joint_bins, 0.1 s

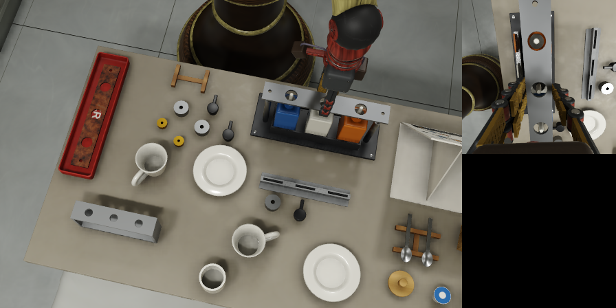R joints -49 23 27 85 0 44 -63, 429 465 177, 0 0 -100, 93 38 0, 41. Torso joints 255. Camera 965 582 1221, -29 -19 -94, -57 82 0

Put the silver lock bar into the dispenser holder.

128 129 128 128 128 127 128 66 128
